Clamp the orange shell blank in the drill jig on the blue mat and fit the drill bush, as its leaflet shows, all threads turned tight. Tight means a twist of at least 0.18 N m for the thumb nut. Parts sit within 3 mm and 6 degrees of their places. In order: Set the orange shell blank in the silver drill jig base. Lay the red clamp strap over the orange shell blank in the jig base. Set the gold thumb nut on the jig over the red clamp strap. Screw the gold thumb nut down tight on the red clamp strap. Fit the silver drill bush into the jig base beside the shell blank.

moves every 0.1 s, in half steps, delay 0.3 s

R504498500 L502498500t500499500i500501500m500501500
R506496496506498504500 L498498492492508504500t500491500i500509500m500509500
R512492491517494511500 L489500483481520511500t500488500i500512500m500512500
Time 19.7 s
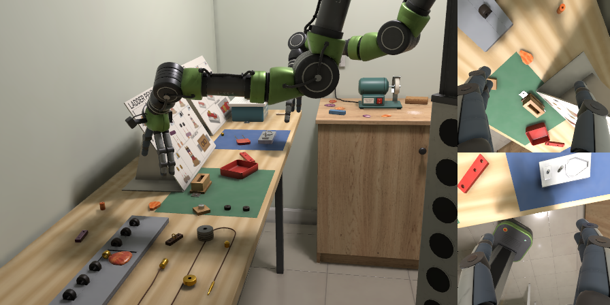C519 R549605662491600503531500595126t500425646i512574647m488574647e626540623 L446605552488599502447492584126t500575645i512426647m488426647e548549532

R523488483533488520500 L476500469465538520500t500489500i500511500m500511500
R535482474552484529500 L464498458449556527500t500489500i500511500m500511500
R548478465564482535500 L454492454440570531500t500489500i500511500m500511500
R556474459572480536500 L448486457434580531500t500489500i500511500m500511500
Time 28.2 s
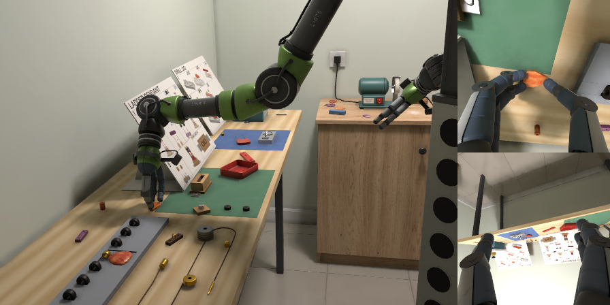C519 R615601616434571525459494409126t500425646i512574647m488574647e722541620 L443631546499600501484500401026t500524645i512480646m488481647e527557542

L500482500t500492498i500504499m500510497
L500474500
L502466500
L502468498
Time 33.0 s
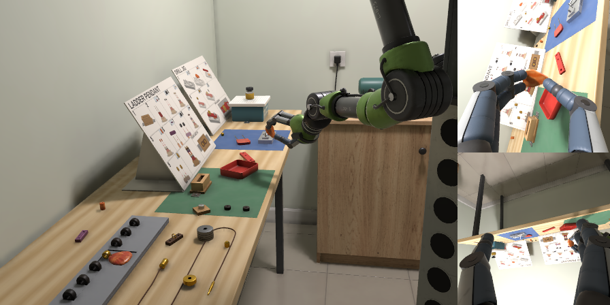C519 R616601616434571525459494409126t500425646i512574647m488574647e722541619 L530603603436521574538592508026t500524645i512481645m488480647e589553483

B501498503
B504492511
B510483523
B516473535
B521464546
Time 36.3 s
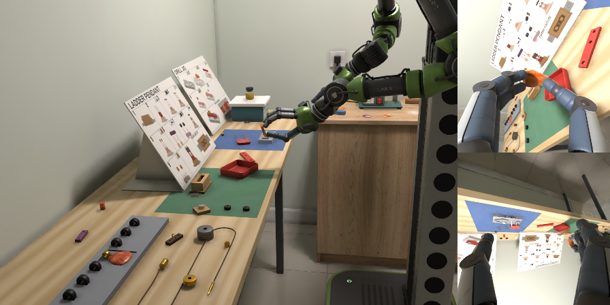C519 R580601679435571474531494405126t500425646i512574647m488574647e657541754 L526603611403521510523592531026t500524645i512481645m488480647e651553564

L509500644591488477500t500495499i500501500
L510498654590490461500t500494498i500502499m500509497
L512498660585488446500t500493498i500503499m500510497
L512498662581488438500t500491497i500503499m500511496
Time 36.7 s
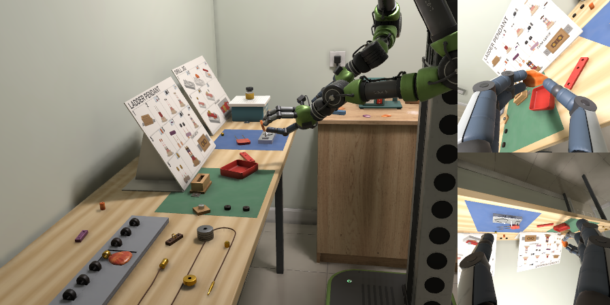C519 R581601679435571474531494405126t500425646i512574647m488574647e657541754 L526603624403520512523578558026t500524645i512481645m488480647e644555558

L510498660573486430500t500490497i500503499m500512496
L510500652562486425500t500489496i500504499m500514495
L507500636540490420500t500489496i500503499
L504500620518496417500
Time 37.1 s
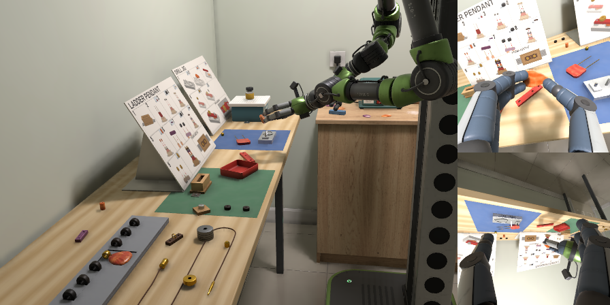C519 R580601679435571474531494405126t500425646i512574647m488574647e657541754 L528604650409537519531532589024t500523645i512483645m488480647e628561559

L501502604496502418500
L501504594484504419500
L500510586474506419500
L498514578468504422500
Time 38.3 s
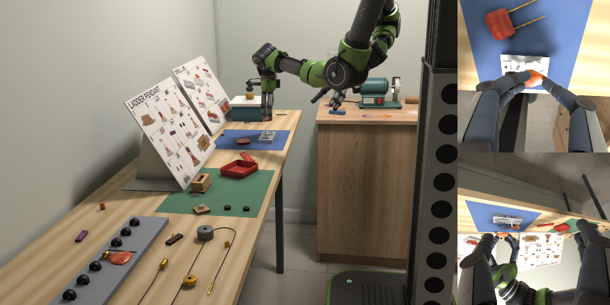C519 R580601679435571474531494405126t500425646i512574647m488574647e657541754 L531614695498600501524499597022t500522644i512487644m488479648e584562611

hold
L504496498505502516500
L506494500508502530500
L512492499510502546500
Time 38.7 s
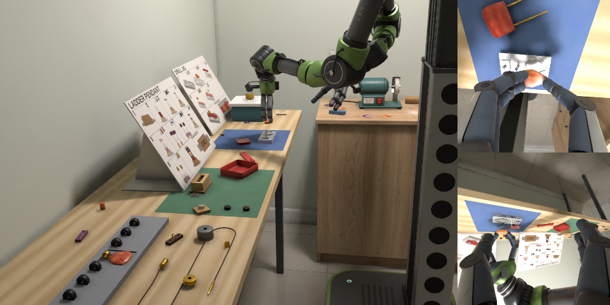C519 R580601679435571474531494405126t500425646i512574647m488574647e657541754 L531615695500600500523500597025t500523645i512482645m488480648e582562612

L514490499511504554500
L512498499508504546500
L508506498506502532500
L502510498503502516500
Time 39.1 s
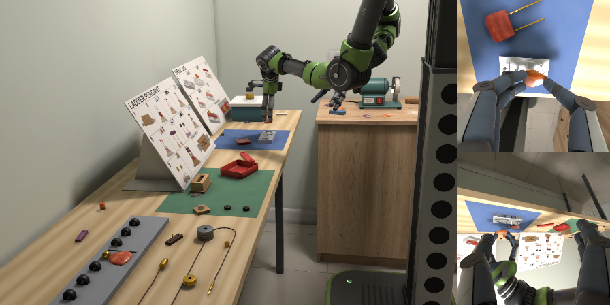C519 R580601679435571474531494405126t500425646i512574647m488574647e657541754 L531615696487599503524500597025t500524645i512481645m488481648e587564609

hold
hold
hold
L502498498
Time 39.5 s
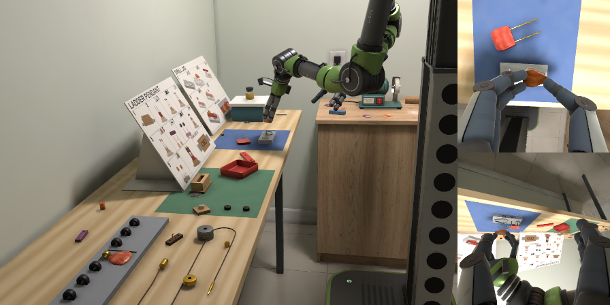C519 R580601679435571474531494405126t500425646i512574647m488574647e657541754 L532615696466594507525502597025t500524645i512481645m488481648e594566603

hold
hold
hold
L502498498
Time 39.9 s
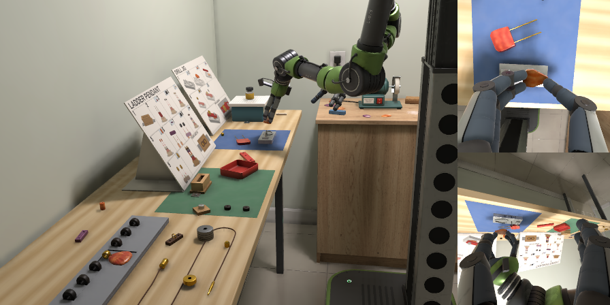C519 R580601679435571474531494405126t500425646i512574647m488574647e657541754 L532616696466594507526502597025t500524645i512481645m488481648e594566603

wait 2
L504508498496500504500
L504520498490502509500
L504536498487502511500
L504542498487504511500
L504540498490502509500
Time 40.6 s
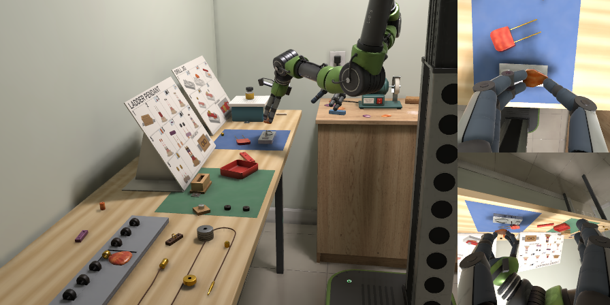C519 R580601679435571474531494405126t500425646i512574647m488574647e657541754 L532615696466594507526502597025t500524645i512481645m488481648e594566603

L502532496
L502522498
L502514496
L502506498
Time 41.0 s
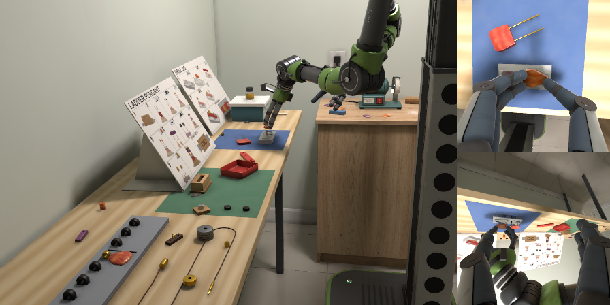C519 R580601679435571474531494405126t500425646i512574647m488574647e657541754 L532622696460592500527511596025t500524645i512481645m488481648e594566605

hold
hold
hold
hold
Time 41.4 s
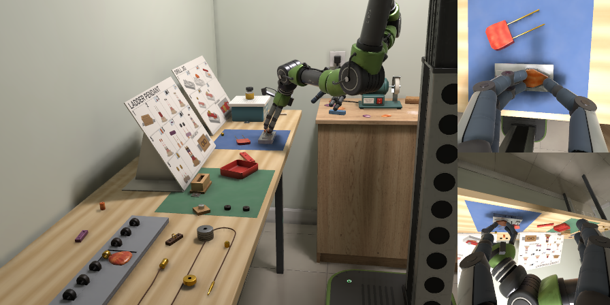C519 R580601679435571474531494405126t500425646i512574647m488574647e657541754 L532625696459591500527512596025t500524645i512481645m488481648e594566605

L500500498
L500502498
L500506498
L502508498
L502510498
L502510498
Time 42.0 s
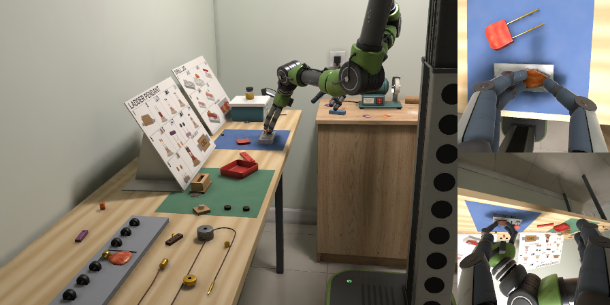C519 R580601679435571474531494405126t500425646i512574647m488574647e657541754 L532626696459591500527512596025t500524645i512481645m488481648e594566605

L502498498t500495499m500508497
Lt500494498i500501499
hold
Lm500509497
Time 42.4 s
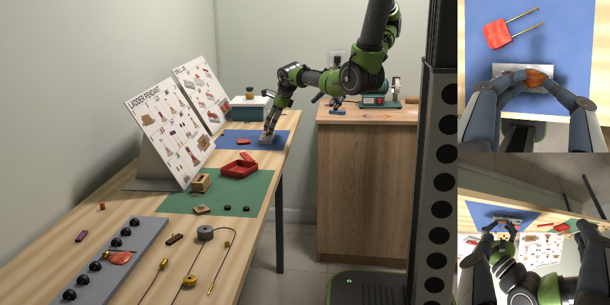C519 R580601679435571474531494405126t500425646i512574647m488574647e657541754 L532627696459591500527512596025t500523645i512481645m488480648e594566605

hold
hold
Lt500495499i500500501m500509497
L500500498500500498500t500497499i500499501m500508497
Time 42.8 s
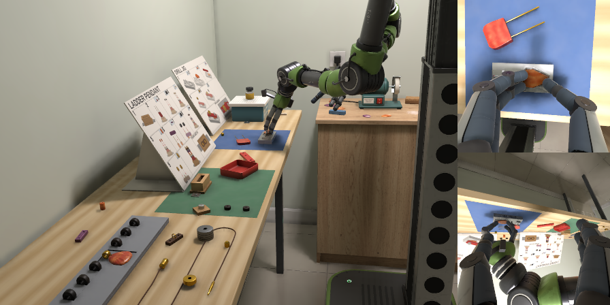C519 R580601679435571474531494405126t500425646i512574647m488574647e657541754 L532627696459591500527512596024t500523644i512482644m488480648e594566605

L500502498
L500504498
L502506498
L502508498t500496499
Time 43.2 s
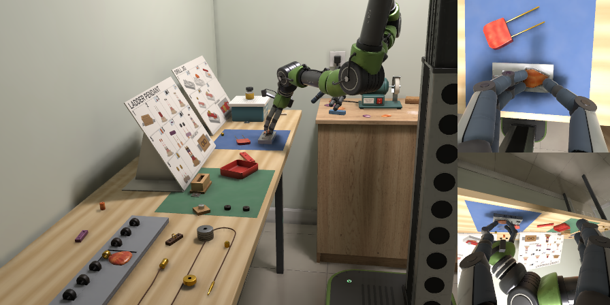C519 R580601679435571474531494405126t500425646i512574647m488574647e657541754 L532627696460592500527512596025t500523644i512482645m488480647e594566605

L502498498t500495499i500501500m500509497
Lt500493498i500502499m500511496
hold
hold
Lm500511497
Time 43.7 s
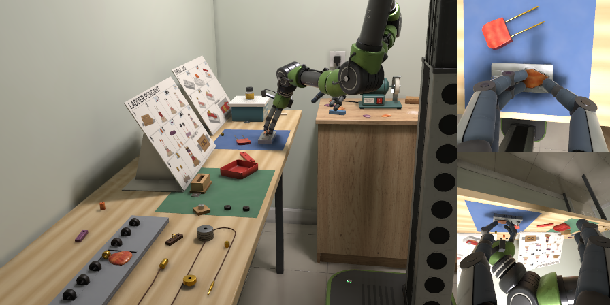C519 R580601679435571474531494405126t500425646i512574647m488574647e657541754 L532627696460592500527512596025t500523644i512482645m488480647e594565605

hold
Lt500494499m500510497
L500496498t500497500i500498501m500508498
L500492498
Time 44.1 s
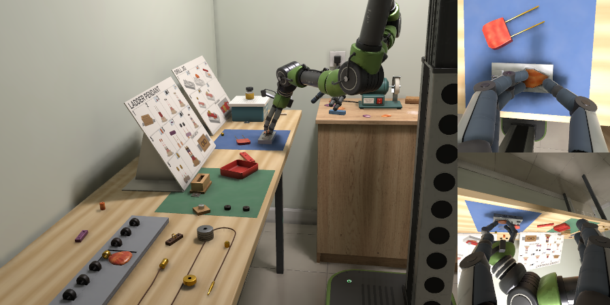C519 R580601679435571474531494405126t500425646i512574647m488574647e657541754 L532627696460592500527512596024t500523644i512483644m488480647e594566605

L500484498
L502478498
L502472498
L502470496
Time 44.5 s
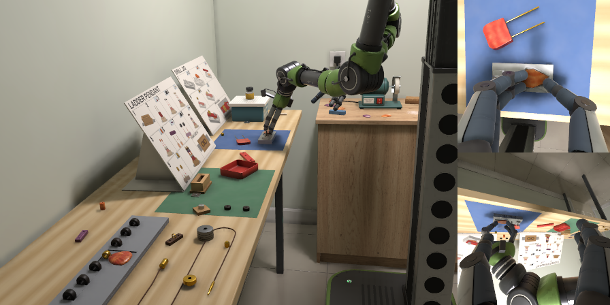C519 R580601679435571474531494405126t500425646i512574647m488574647e657541754 L532626696460592500527512596025t500523645i512482645m488481647e594566605

L502468498
L502468496
L502468498
L502468498500502502500
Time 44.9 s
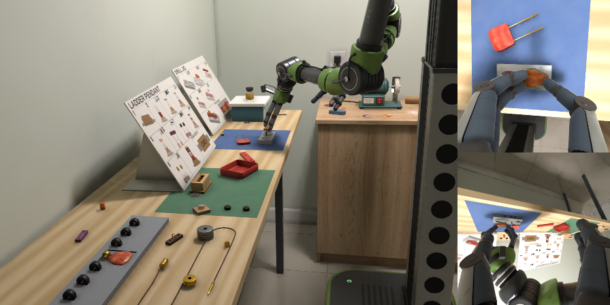C519 R580601679435571474531494405126t500425646i512574647m488574647e657541754 L532622696460592500527512596025t500524645i512482645m488481647e594566605

L502472498
hold
L502492498500500500500
hold
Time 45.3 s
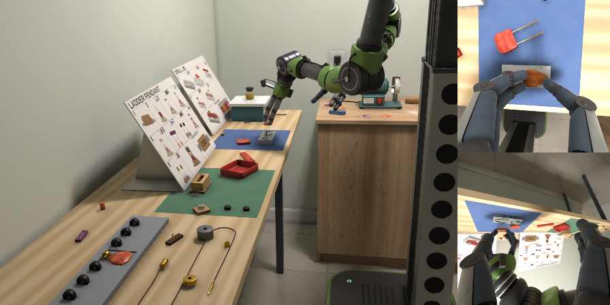C519 R580601679435571474531494405126t500425646i512574647m488574647e657541754 L532617696460592500527512595025t500524645i512482645m488481647e594566605

hold
L500510498
L500522496498502502500
L500536496498504502500
L502542496
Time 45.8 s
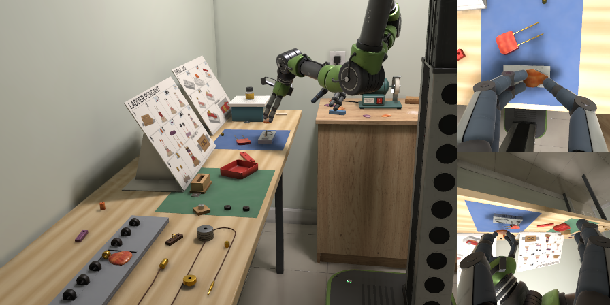C519 R580601679435571474531494405126t500425646i512574647m488574647e657541754 L532615696460591500527512595025t500524645i512482645m488481647e594566605

L502540498500504500500
L502530498
L500520498
L502514498
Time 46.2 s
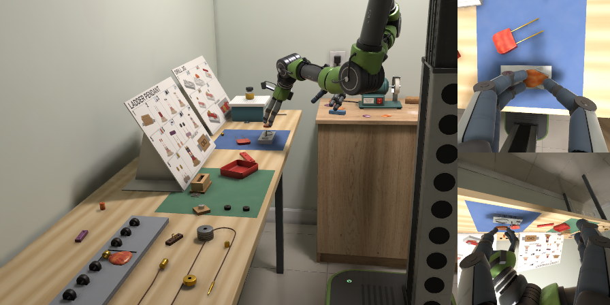C519 R580601679435571474531494405126t500425646i512574647m488574647e657541754 L532620696459591500529513595025t500524645i512482645m488481647e594566605

hold
hold
hold
hold
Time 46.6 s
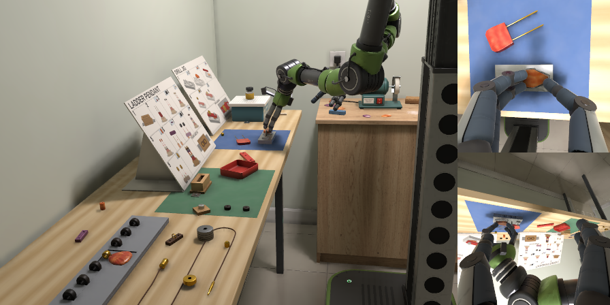C519 R580601679435571474531494405126t500425646i512574647m488574647e657541754 L532625696459591500530513595025t500524645i512482645m488481647e594566605

L502500498
L502502498
L502504498
L500506498
L500508498
L500510498
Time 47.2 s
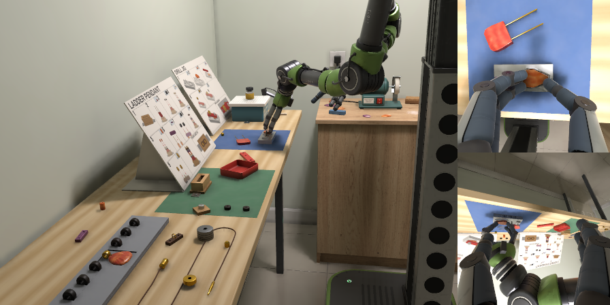C519 R580601679435571474531494405126t500425646i512574647m488574647e657541754 L532626696459591500530513594025t500524645i512482645m488481647e594566605

L502510496
L502498498t500495499i500501500m500509497
L502498496
hold
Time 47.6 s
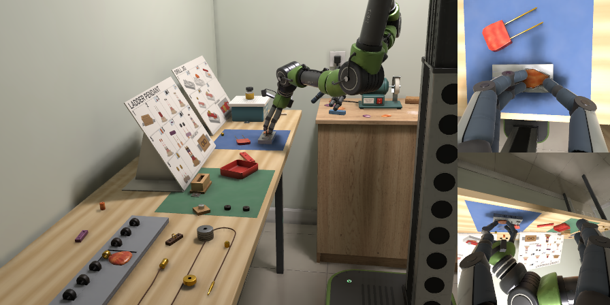C519 R580601679435571474531494405126t500425646i512574647m488574647e657541754 L532627696459591500530513595025t500523645i512482645m488480648e594566605

hold
Lt500495498
hold
Lt500497499i500499500m500507497
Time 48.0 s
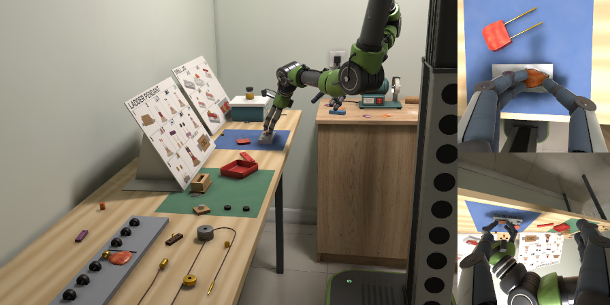C519 R580601679435571474531494405126t500425646i512574647m488574647e657541754 L532627696459591500530513595024t500523645i512482645m488480648e594566605

L502500498
L502502498500498502500
L502506498i500499500
L502508496t500496499m500508498
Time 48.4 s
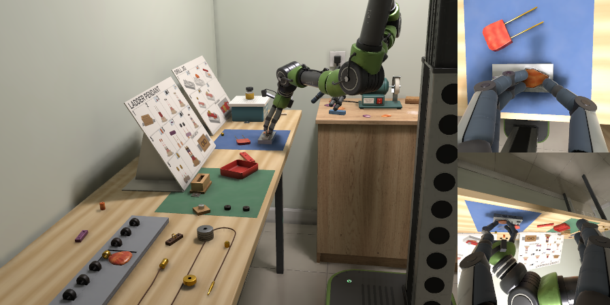C519 R580601679435571474531494405126t500425646i512574647m488574647e657541754 L532627696459591500530513595024t500523644i512482645m488480648e594566605

Lt500495499i500501500
L502498496t500493498i500503499m500510497
hold
hold
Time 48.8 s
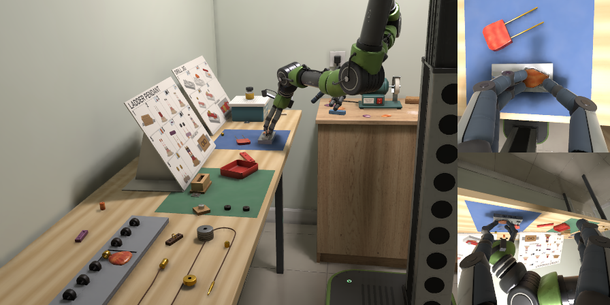C519 R580601679435571474531494405126t500425646i512574647m488574647e657541754 L532627696458591500529513595025t500523644i512481645m488480647e594566605

L500498498
hold
hold
Rt500505500i500495500m500495500 Lt500494498i500499500
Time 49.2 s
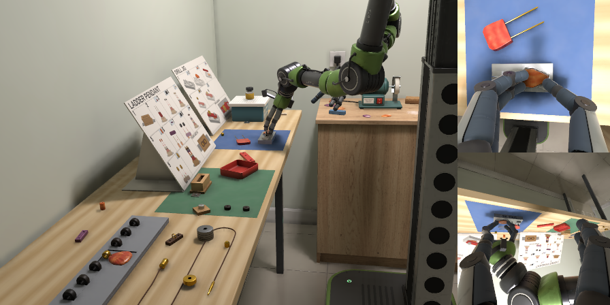C519 R580601679435571474531494405126t500425646i512574647m488574647e657541754 L532627696458591500529513595023t500523644i512484645m488480647e594566605

Lt500497500i500497501m500505498
Rt500504500i500496500m500496500 Lt500501501i500494502m500499499
Rt500502500i500500499m500500499 Lt500502501i500493502m500496499
Rt500510503i500493502m500493502 Lt500503501
Rt500502500i500499500m500499500 Lt500503501m500497500
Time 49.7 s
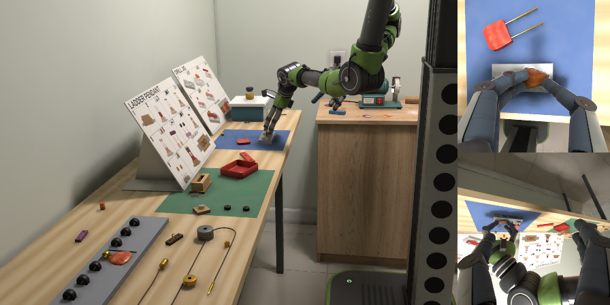C519 R580601679435571474531494405123t500429646i512569647m488569647e657541754 L532627696458591500529513595024t500523644i512483645m488480647e594566605

Rt500512502i500490502m500490502
Rt500498499i500500499m500500499
Rt500509501i500492501m500492501 Lt500502500
Rt500494498i500504499m500504499
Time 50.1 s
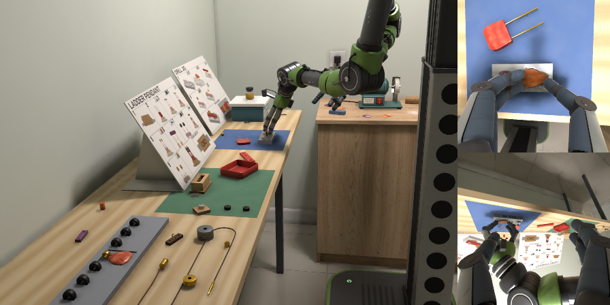C519 R580601679435571474531494405113t500436647i512565648m488565648e657541754 L532627696458591500529513595030t500524645i512477647m488476646e594566605

Ri500504499m500504499 L502498496
L502492496
L502482498
L500468498t500499500
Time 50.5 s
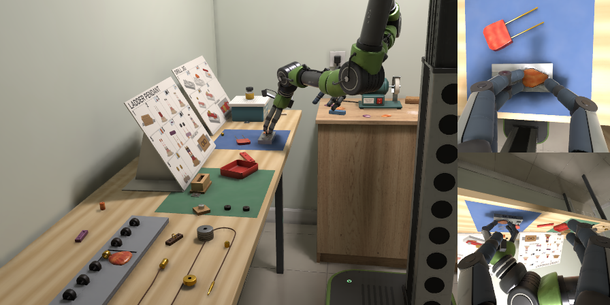C519 R580601679435571474531494405107t500438647i512562648m488562648e657541754 L532627696458591500529513595032t500526645i512476647m488476646e594566605

L497458488500500502500
L486456463502498506500
L472460429503496516500
L454462390502498530500
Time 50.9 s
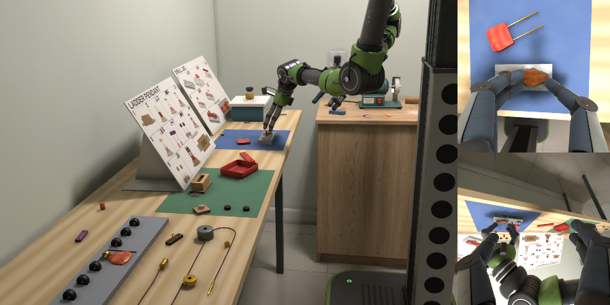C519 R580601679435571474531494405115t500433646i512565647m488565647e657541754 L532624696458591500529513595032t500526645i512476647m488476646e594566605

L447462365496504546500
L454462352491514559500
L470466351484522569500
L493472356476528575500
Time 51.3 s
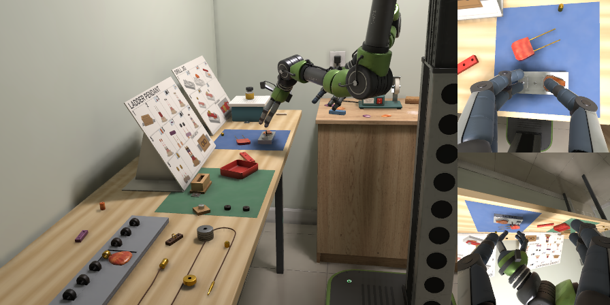C519 R580601679435571473532494405115t500433646i512565647m488565647e657541754 L526617684449586501527515595032t500525645i512476647m488476646e598567597

L511476361468534578500
L527478368462538578500
L537480372452542577500
L544482378442544575500
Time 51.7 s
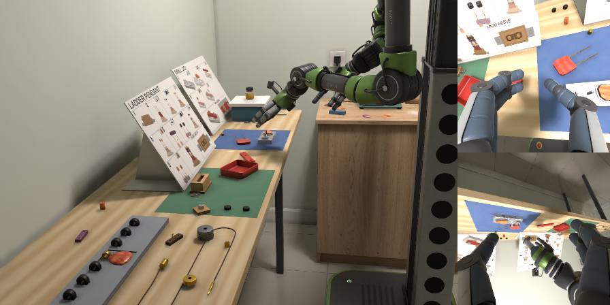C519 R580601679435571474532494405115t500433646i512565647m488565647e657541754 L521611659420560502529535589032t500525645i512476647m488476646e612568577

L546484381430544572500
L546484381417540562500
R494500494498502500500 L544484380407534555500
R475500483494506498500 L544484376400526545500
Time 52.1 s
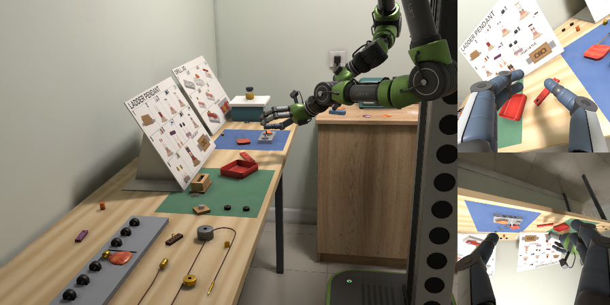C519 R580601679435571474532494405115t500433646i512565647m488565647e657541754 L526607638403523513525570567032t500525645i512476647m488476646e629561559

R448500469488504501500 L544486374398520533500
R413500450480496507500 L546486373395514517500
R389500438477484513500 L546486375392508502500
R368502429479474521500 L548484381393506487500
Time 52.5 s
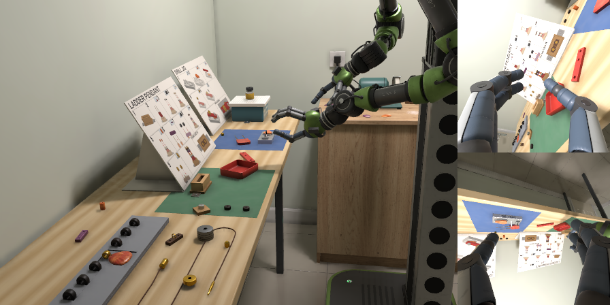C519 R578601678435571473530492405115t500433646i512565647m488565647e659542752 L534604618404503526507598517032t500525645i512476647m488476646e646552552

R358502423487468523500 L546484387395506477500
R350504420499468520500 L545486394398506467500
R348506418510474509500 L543488402402508461500
R347508416520486495500 L543488410408512455500
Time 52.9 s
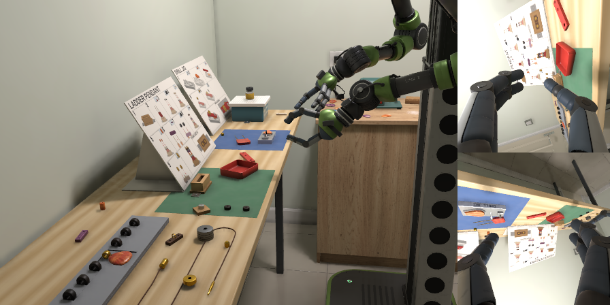C519 R560601667433562459539483410115t500433646i512565647m488565647e672551729 L542601598406518527505590456032t500525645i512476647m488476646e664542558

R356510417527500477500 L542488418414514454500
R368514421530514460500 L536490430424516456500
R384518428531522446500 L529494446436516463500
R401526437533524436500 L518504465455512474500
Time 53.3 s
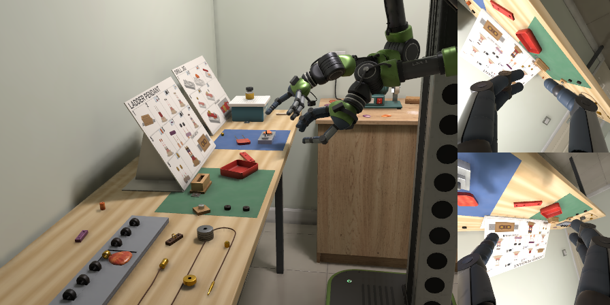C519 R538602655435560453551489415115t500433646i512565647m488565647e657563710 L549600584413547515515555418032t500525645i512476647m488476646e672536562

R417534448534522430500 L509512482473508483500
R436544459534518430500 L504512492488504493500
R455548472533514434500
R473548485529508442500
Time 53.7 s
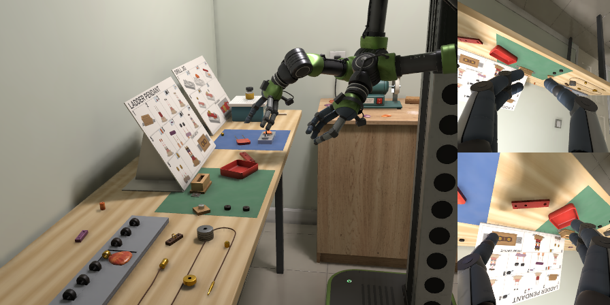C519 R516607642455585474538493408115t500433646i512565647m488565647e624568690 L556600573428569499514513402032t500525645i512476647m488476646e671536559

R486546495524504453500
R496540498516500467500
R500532500511500481500
R502520502506500492500
